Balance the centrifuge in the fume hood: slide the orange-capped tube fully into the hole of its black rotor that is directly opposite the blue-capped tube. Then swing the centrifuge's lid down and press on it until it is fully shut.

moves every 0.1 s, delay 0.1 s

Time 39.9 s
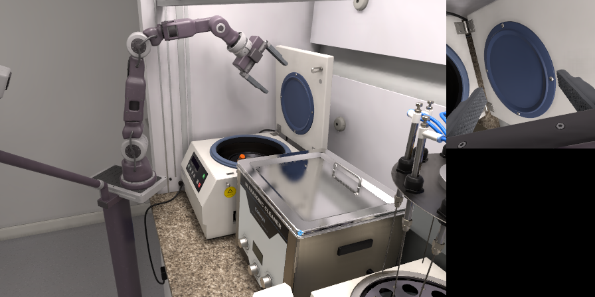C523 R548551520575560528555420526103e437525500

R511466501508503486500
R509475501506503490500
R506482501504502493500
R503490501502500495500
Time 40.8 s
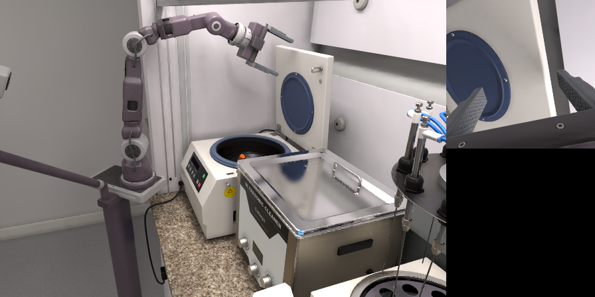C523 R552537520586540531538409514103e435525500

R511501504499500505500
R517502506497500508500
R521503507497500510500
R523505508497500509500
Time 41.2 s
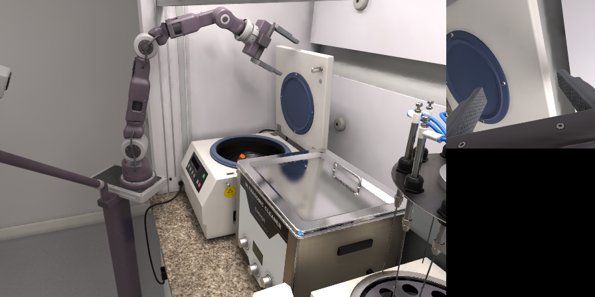C523 R558537522582549529546413516103e442526501

R522507507497501507500
R518509506499501504500
R513509505500500501463
R502506501
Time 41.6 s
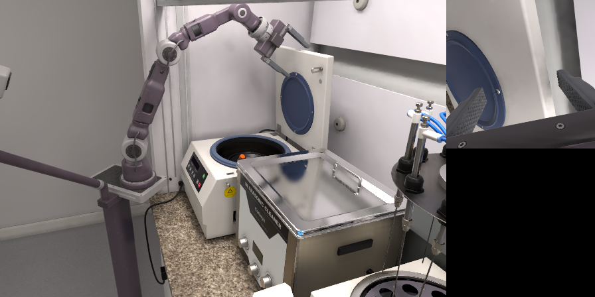C523 R566541525577558527555418518103e459531504

R490502497500500499500
R478500492501500498500
R471501490501500497500
R466507488500500499471
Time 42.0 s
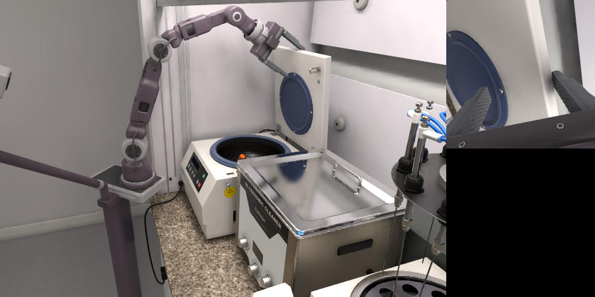C523 R560540524580554528551416517079e453529503

R466514488500500501500
R465515488500500500500
R464515488500500499500
R463516488500500499500
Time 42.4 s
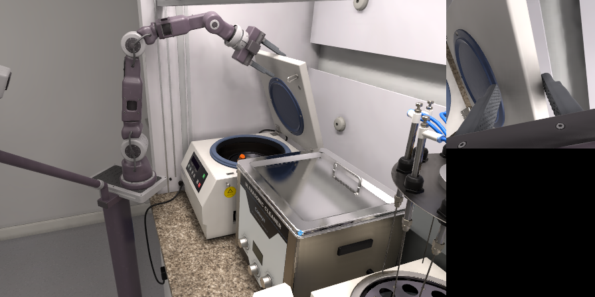C523 R546544518581551529548414516061e434525500

R463517487500500499505
R461519487
R460521487
R459524487499500502500e462507492
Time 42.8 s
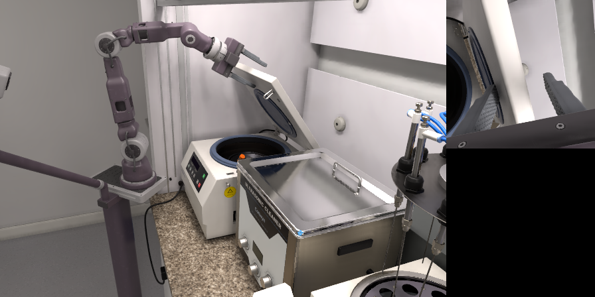C523 R530552513582549529546413516066e416525498

R460526487499500504500
R462529488498500506500
R465533488498500507500
R469538490497500508500
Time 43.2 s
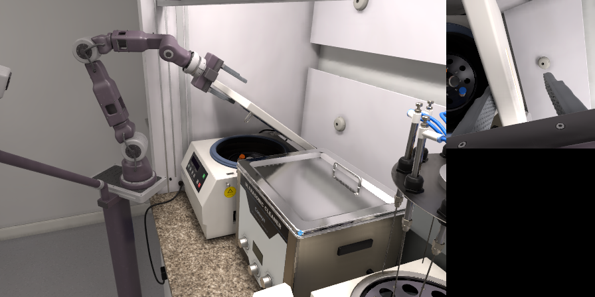C523 R514564507580554528551416517066e400528495

R473541491497500509500
R477542492497500510500
R481540494497500510500
R485536495497500509500
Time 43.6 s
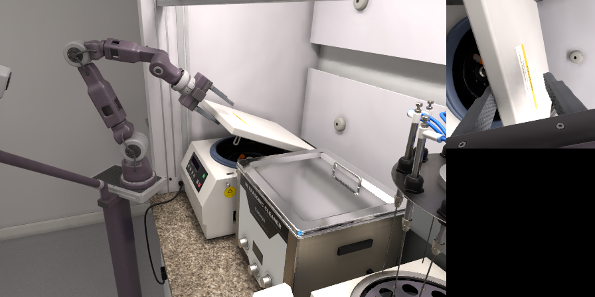C523 R503582503573564526560423520066e394531494

R489534496497500509500
R491531497497500509500
R492528498497500508500
R494526498497500507500
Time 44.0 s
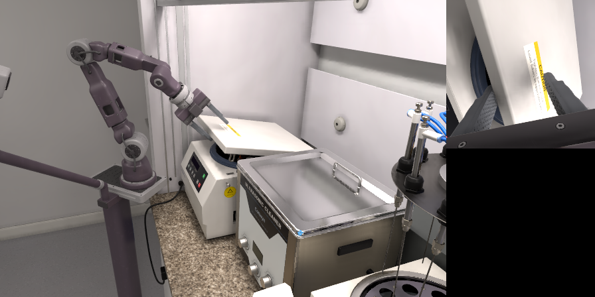C523 R498597502564573523569432524067e396530495

R495522498498500506500
R495519498498500506500
R494515498498500506500
R490508496497500507500
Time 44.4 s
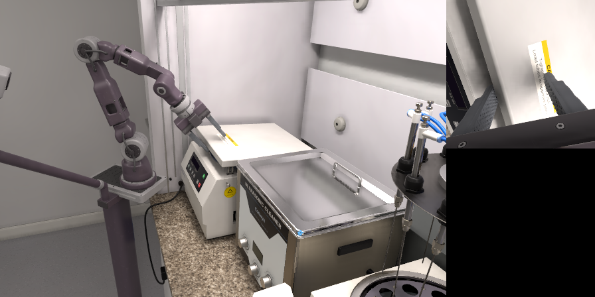C523 R495607501558579521575439525067e401528496

R486501495497500508500e496501502
R485496494497500508500
R483499495497500509500
R487504496498500507500
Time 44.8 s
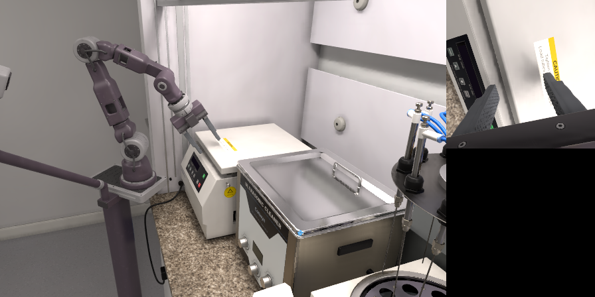C523 R490607499549586517581448528065e400528497

R492508497499500504500
R496510499
R498511500
R500511500
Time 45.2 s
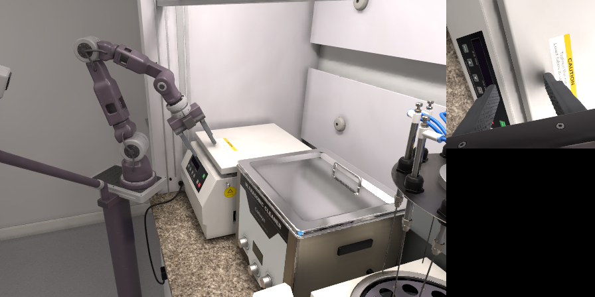C523 R486611498544588516583453529065e400528498

R500510500
hold
R500508500
hold
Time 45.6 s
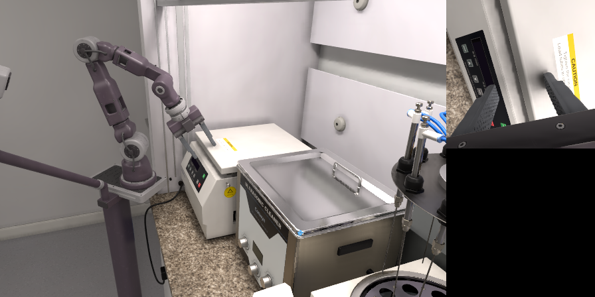C523 R486612498546587516582451529066e400528498

hold
R500500500
R500491500
R500476500
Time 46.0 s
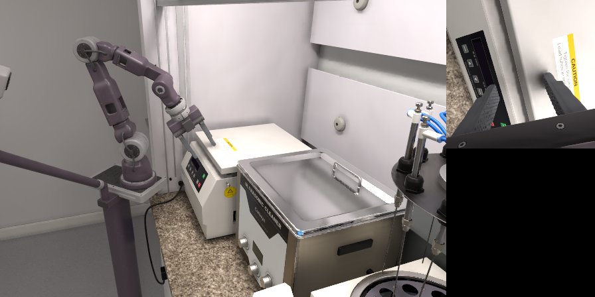C523 R486612498546588516583452529065e400528498

R499463499499500501540
R497455498500500501540
R496450498500500500540
R495453498500500500540
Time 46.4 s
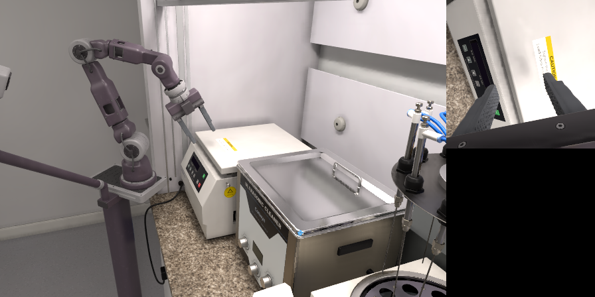C523 R485595497544588516584453529065e396530499

R494461498500500500537
R495472499
R497482499
R499490499
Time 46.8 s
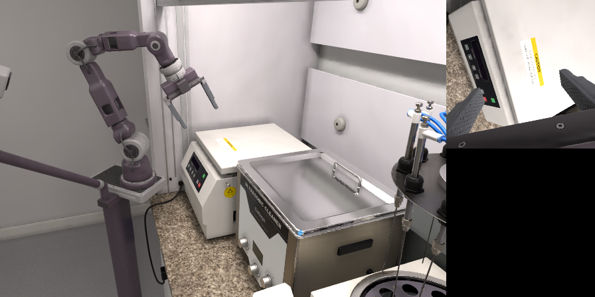C523 R483581497544588515584453529110e394531500

hold
hold
hold
hold
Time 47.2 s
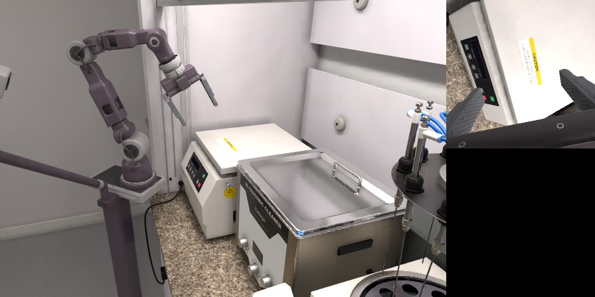C523 R483579496544588516584453529110e394531499

hold
hold
hold
hold
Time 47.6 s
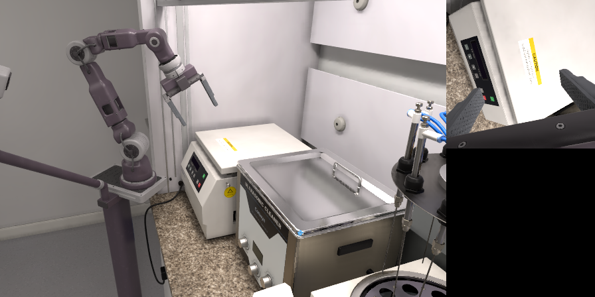C523 R483579496544588516584453529110e394531499

hold
hold
hold
hold
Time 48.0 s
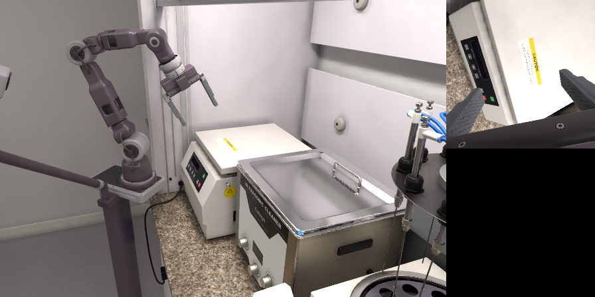C523 R483579496544588516584453529110e394531499

done
